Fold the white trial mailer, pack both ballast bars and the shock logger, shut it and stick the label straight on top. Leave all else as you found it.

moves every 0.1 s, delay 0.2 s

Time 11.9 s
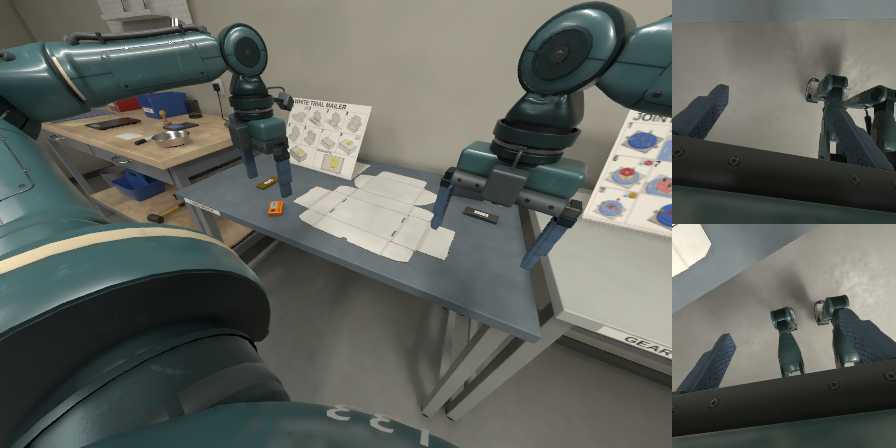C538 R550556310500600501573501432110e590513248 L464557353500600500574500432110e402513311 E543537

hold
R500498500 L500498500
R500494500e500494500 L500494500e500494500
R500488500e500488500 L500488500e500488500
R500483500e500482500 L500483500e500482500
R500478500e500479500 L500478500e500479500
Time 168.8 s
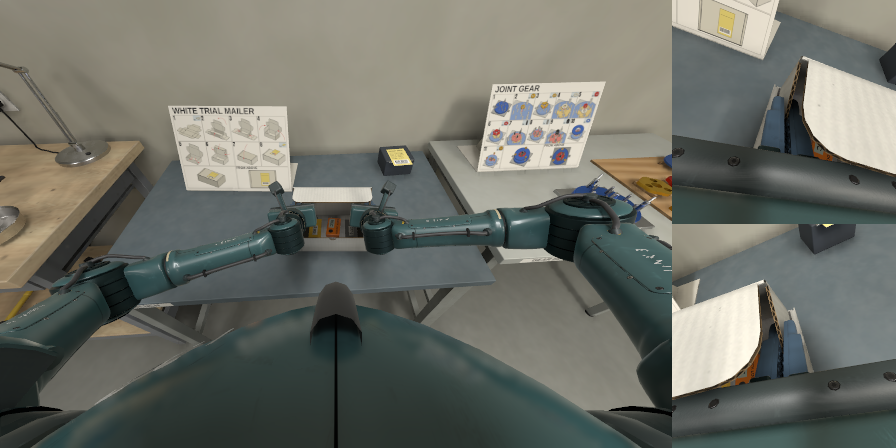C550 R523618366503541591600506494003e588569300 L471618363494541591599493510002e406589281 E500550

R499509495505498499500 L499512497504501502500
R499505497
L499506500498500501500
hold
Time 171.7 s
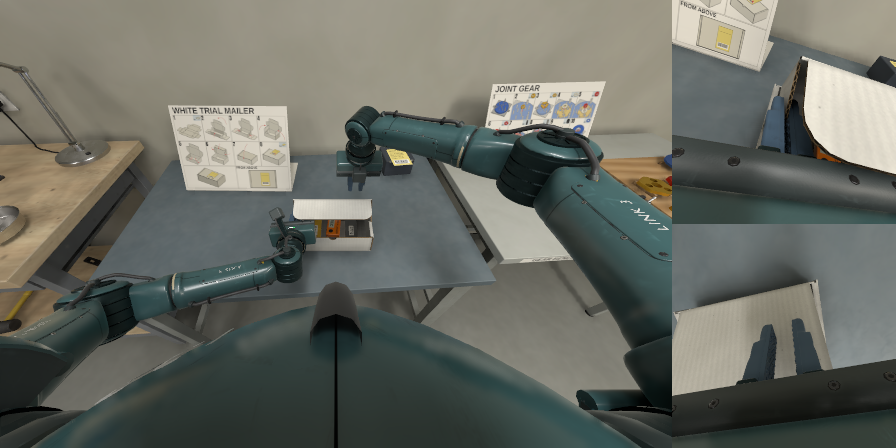C550 R512612376499597523600500501019e565548312 L471622361495527596600494506002e406592278 E500550

R501503499500500500500 L499499481499503504500
R501502498 L496497464499504505500
L488496457496503503500
L481491462493501501500e472488484
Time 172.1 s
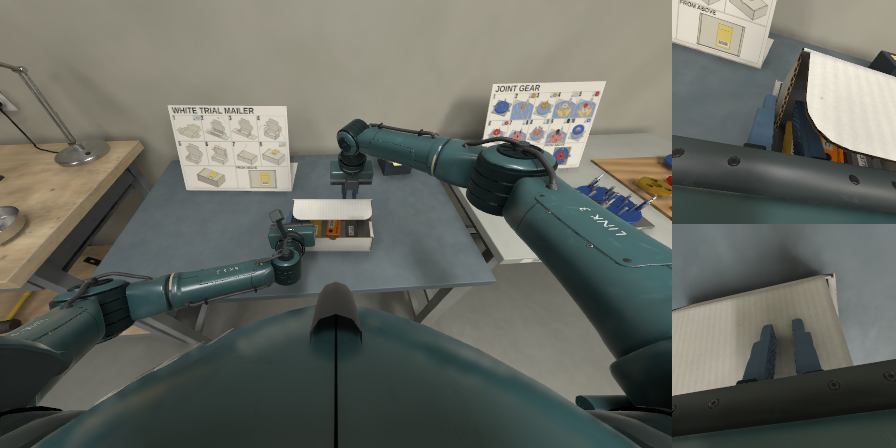C550 R509620376499598518600500502019e558552312 L470623355497529596600498504018e402591275 E500550

L482481470489500500500e474482492
L489471477487500500500e481481500
L505466484487500500500e498488511
L521467491489500500500e516497522
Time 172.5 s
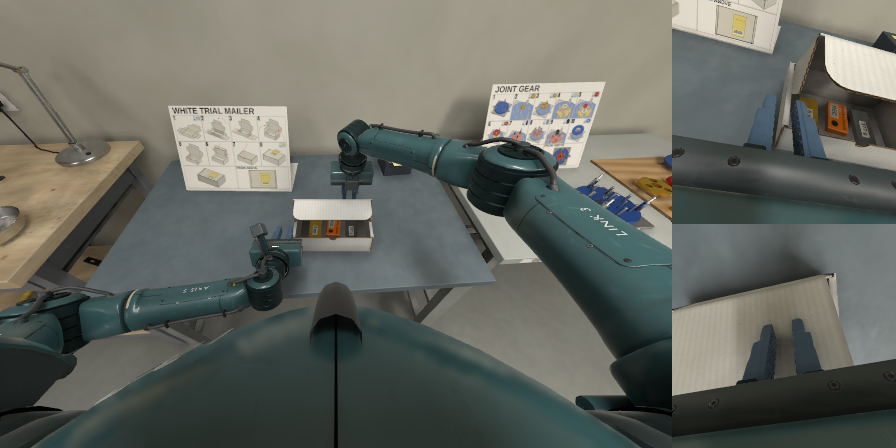C550 R509620376499598518600501502019e559552312 L464617340498540592600499502018e392585271 E500550

L537477500491500500500e534506530
L545489507493500500500e545510531
L547496512495500500500e548510528
L543499514e544507522
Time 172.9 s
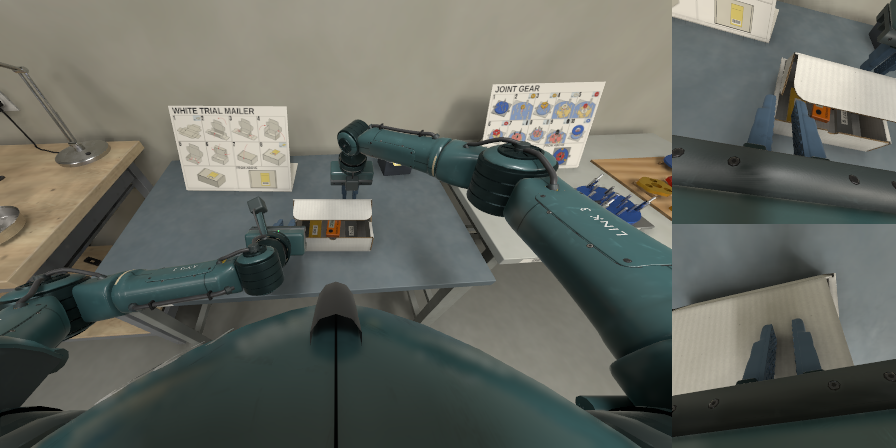C550 R509620376499598518600500502019e559552312 L474606338499553585600500502018e403586282 E500550

L527507511501500500500
L510515506504500500500
L500521503506500500500
L498522505507501500500
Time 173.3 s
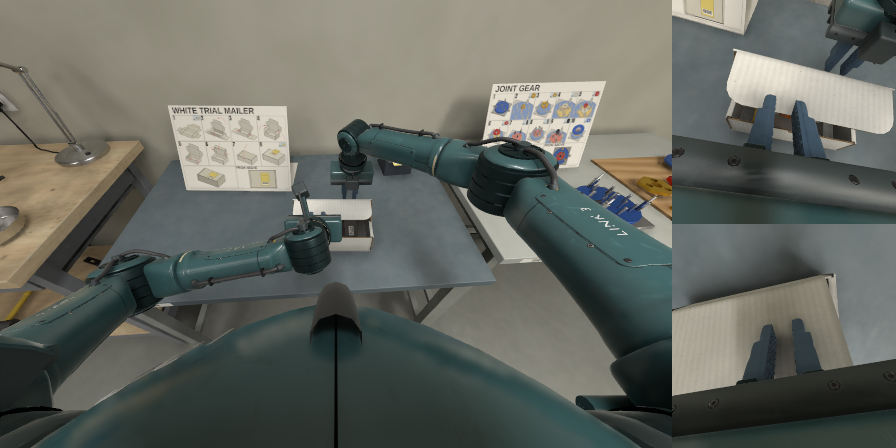C550 R509620376499598518600501502019e558552312 L488606342498555583600500502018e415588287 E500550

L499521508507501501500
R501502499 L499519511507500500500
R500503498 L499518514507500500500
R500503498 L499516516507500500500e503501500
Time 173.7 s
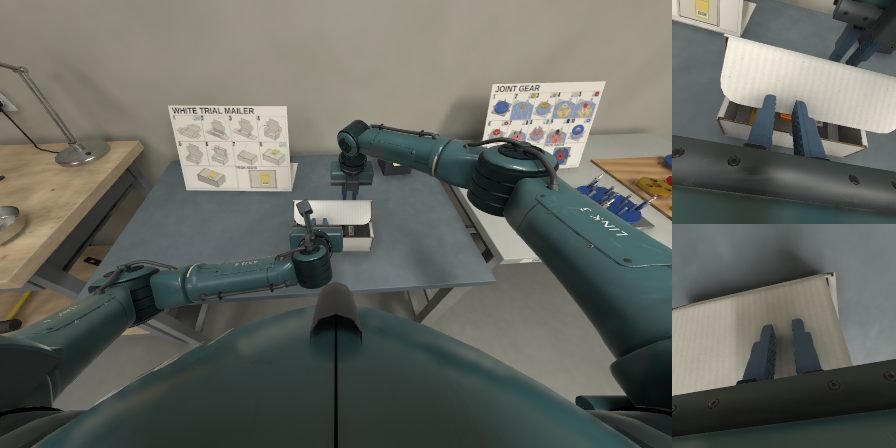C550 R509620376499598518600500502019e559552312 L488615345499547588600500501018e415591284 E500550

R500505496 L499515515506500500500
R501506495 L499514513505500500500
R501509494 L499514506504499500500
R500511493 L499514500
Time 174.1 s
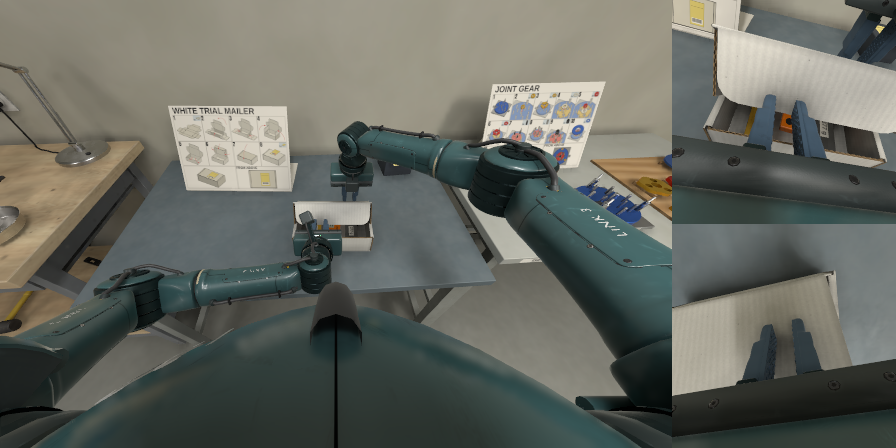C550 R509620375499598518600500502019e559552312 L488622350499538592600500501018e416593283 E500550

R500512493 L499513496501500500500
R500513493 L499510495
R500514493 L499508494
R500513494 L500506493499499500500
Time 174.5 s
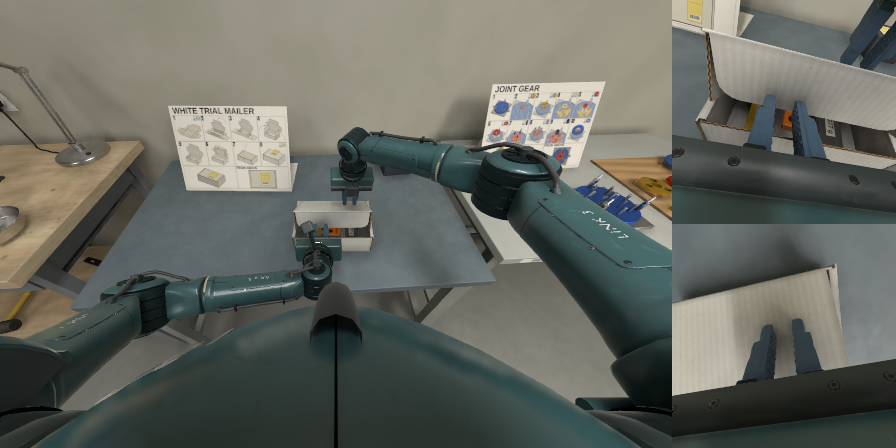C550 R509623373499598518600500501019e561554312 L488628351499534594600500501018e417595281 E500550

R500512495 L499501489495499500500
R500512496 L497495483490500500500e492496501
R500514496 L487488477486500500500e482491500
R500513497 L476487472482500500500e473488496
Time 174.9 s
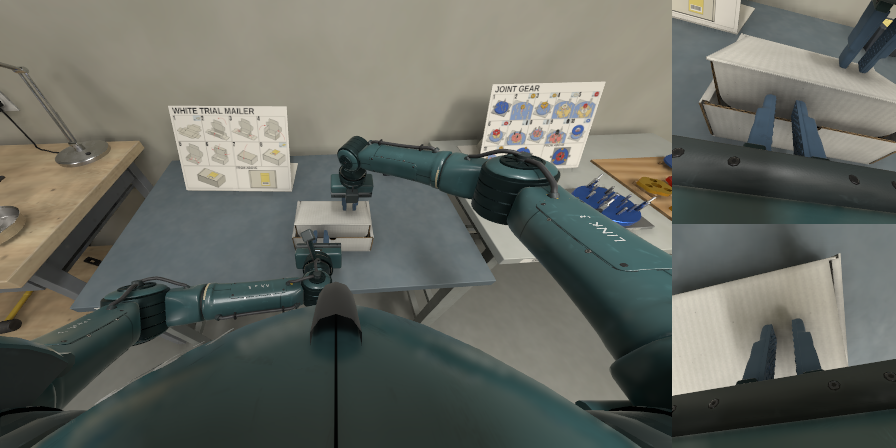C550 R509627371500598518600500501019e561556311 L488630346498539592600500502018e415596280 E500550

R500512498 L463486478481499500500e462482494
R500512499 L452486486481499500500e455474493
R500510499 L447487493480500500500
R500507499 L449489497481500499500
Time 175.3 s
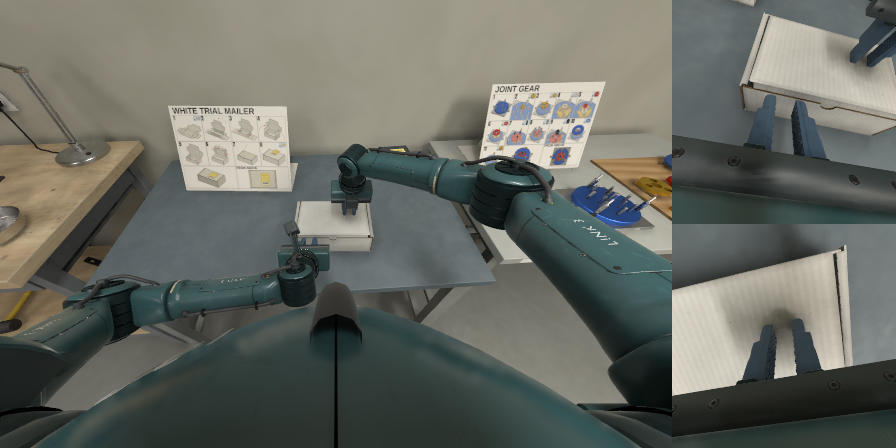C550 R509632371500598518600500502019e561558310 L476624336498560580600500502018e401588277 E500550

L468493499488500499500
L488497500
hold
hold
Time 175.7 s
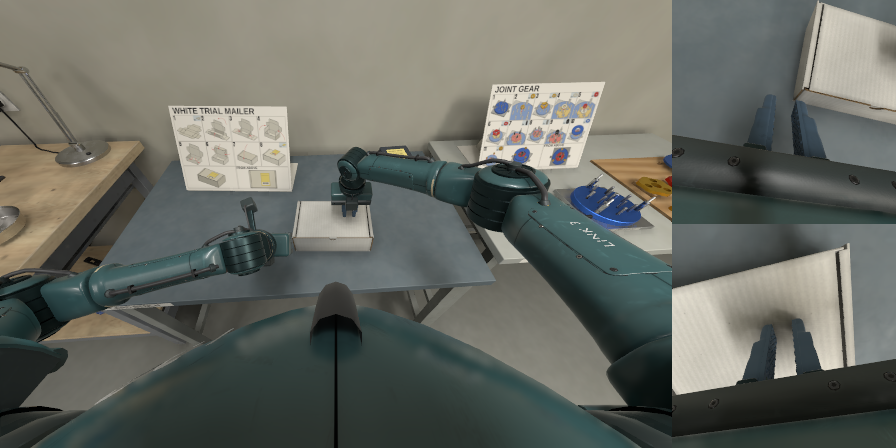C550 R509633371500598518600500502019e561559311 L460621335499575566600499501018e389579274 E500550

R500493499499500500512
R500480499
R500468501
R500468501
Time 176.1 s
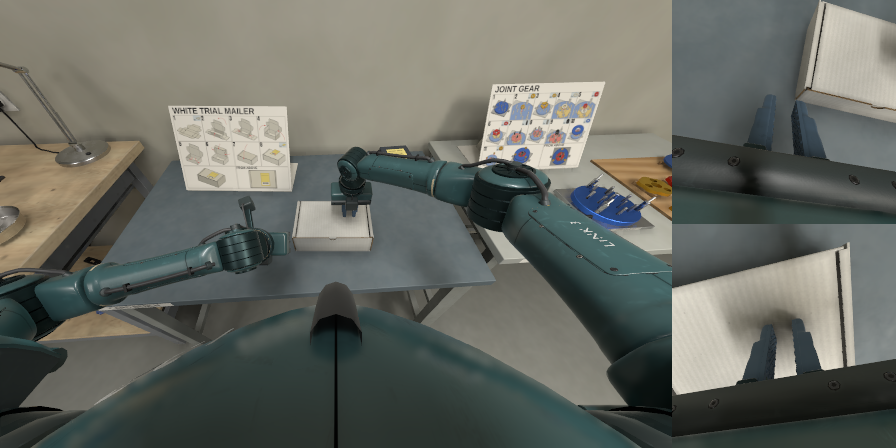C550 R509631370500599517600500502024e562557310 L460621335499576566600500502018e389579273 E500550

R500480501e502486503
R500493501e501492501
R500499500
hold
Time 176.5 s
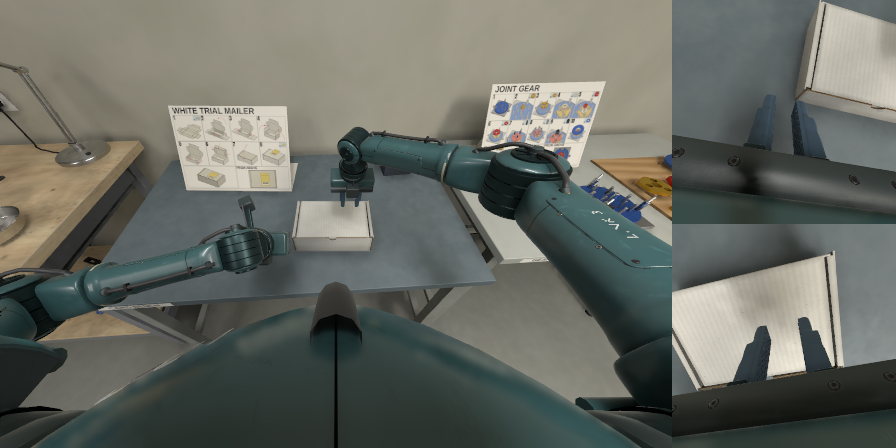C550 R509621370500599517600500502031e563552312 L460621335499575566600500502018e389579274 E500550

B501500501
B509502503
B524506507
B539511511
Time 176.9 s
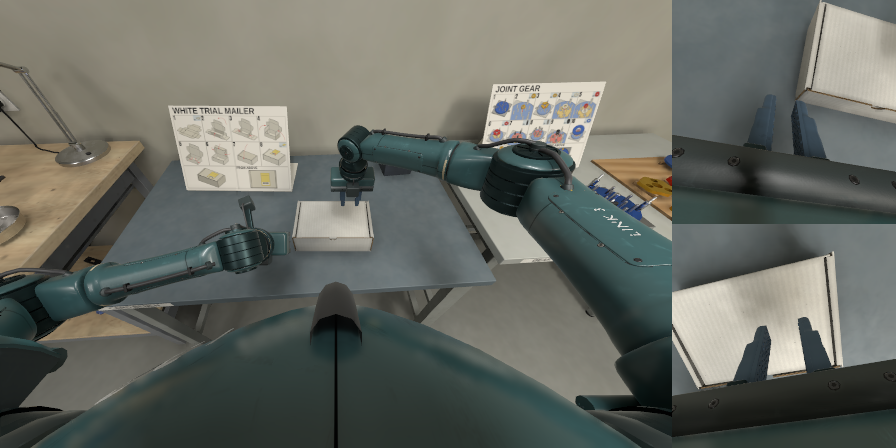C550 R509620370499599517600500502031e563552311 L460620335499575566600500502018e389579274 E500550

B548514514
B550514514
B543512512
B530508509
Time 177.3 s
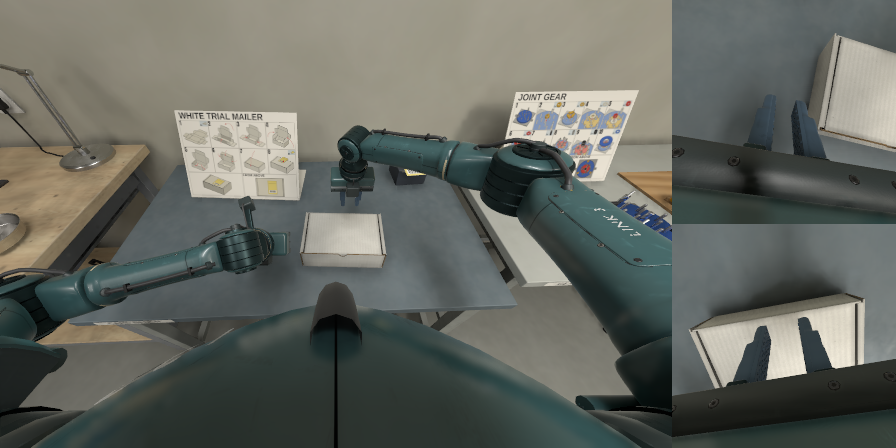C550 R509621370500599517600500502031e564552311 L460621334499576566600500502018e389579273 E500550

B513504504
hold
hold
hold
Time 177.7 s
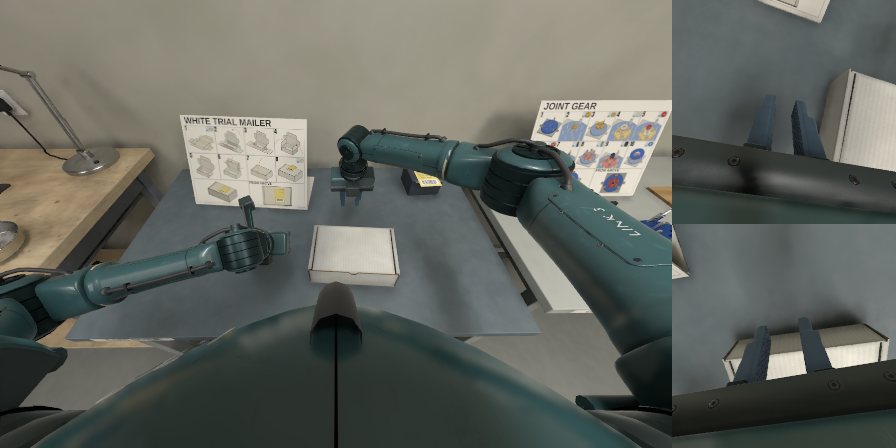C551 R509621370500599517600500502031e564552311 L460621334499576565600500502018e389579273 E500550

hold
hold
hold
hold
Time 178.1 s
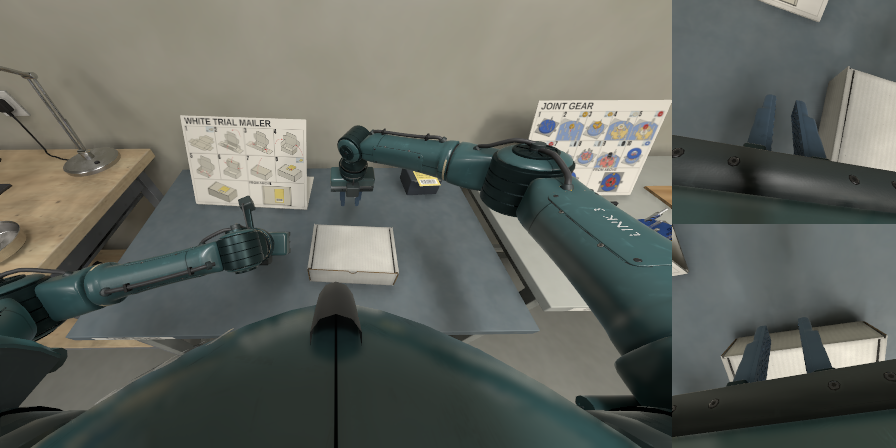C550 R509621370499599517600500502031e563552311 L460621334499575566600500502018e389579273 E500550

R505501504502498499500
R518503513506494497500
R535504524511489493500
R553505534516483488500
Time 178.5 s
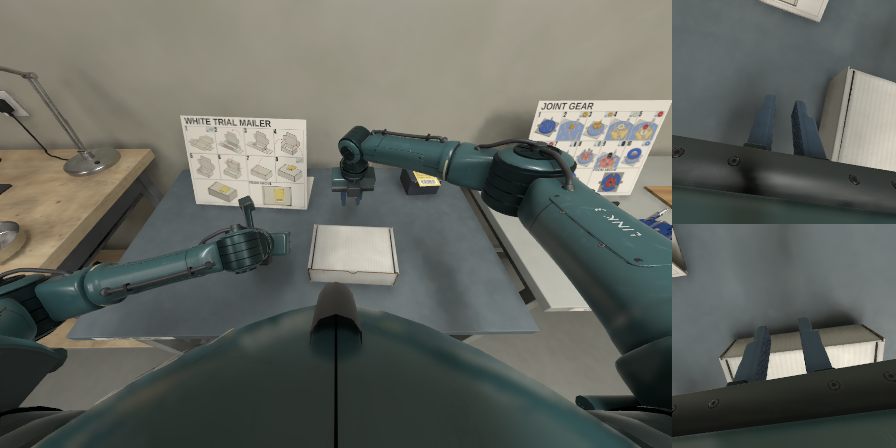C550 R511621372500598519600499504031e564552311 L460621335499575566600500502018e389579274 E500550

R567503539520476483500
R577501538521470478500
R580498533520466473500e546500484
R578497524517464470500e547501480
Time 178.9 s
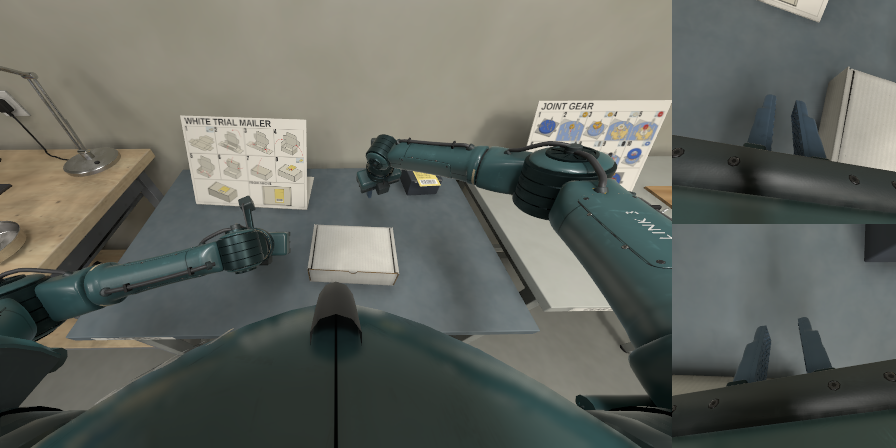C550 R534622386510589544593476528031e575551310 L460621335499575566600500502018e389579274 E500550

R571497514514464469500e545500478
R561498505511465469500e541498477
R549499498507469472500e534498478
R537501494504475477500
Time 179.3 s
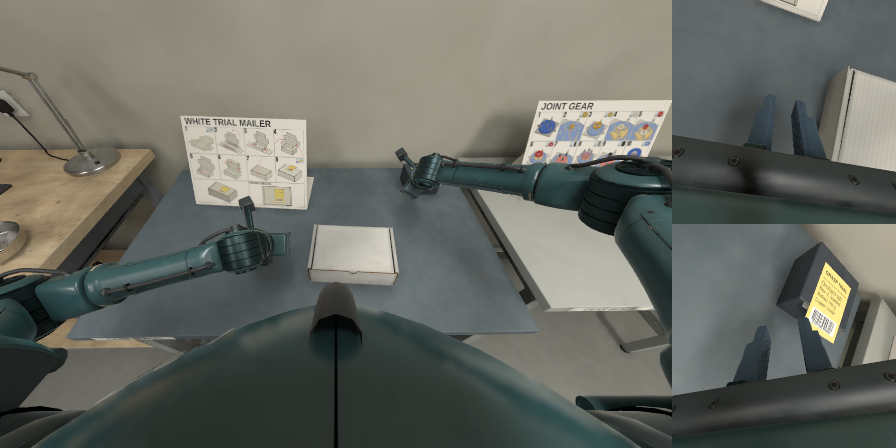C550 R568621395514568572542430558031e598551300 L460621335499575566600500502018e389579274 E500550

R525502493503483483500
R513502495502490490500
hold
hold
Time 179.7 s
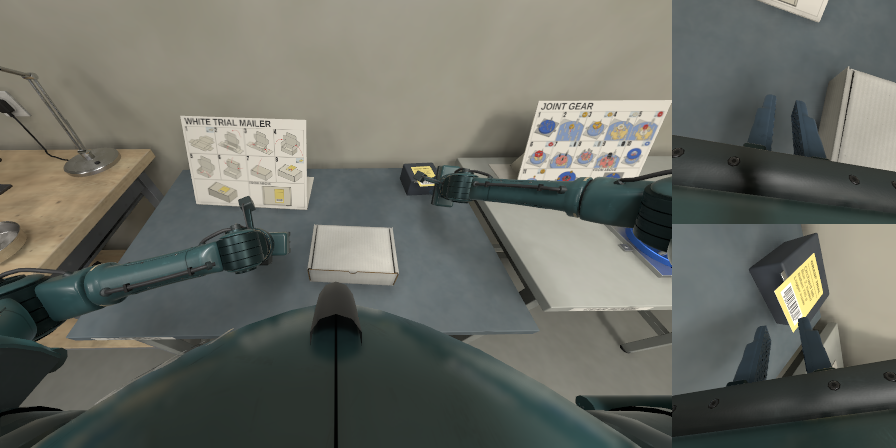C550 R580622392510561578506421561031e606550294 L460621335499575566600500502018e389579274 E500550

hold
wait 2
R501500499
hold
hold
